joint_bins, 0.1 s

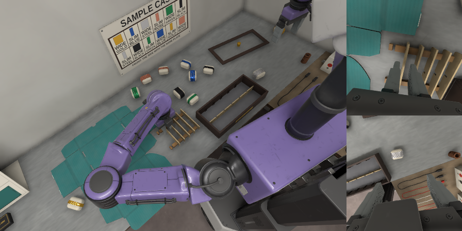R joints 170 -19 -31 111 47 -85 -13, 410 -355 270, 0 0 -100, 0 -100 0, 94. L joints 115 71 60 129 -59 -96 -84, 393 257 59, 0 0 -100, 20 -98 0, 20. Torso joints 654. Base. Camera -12 357 846, 48 -17 -86, -48 -87 -10

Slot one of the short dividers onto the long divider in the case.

128 128 128 128 128 128 128 255 128 128 128 128 128 128 128 55 128 128 128 128
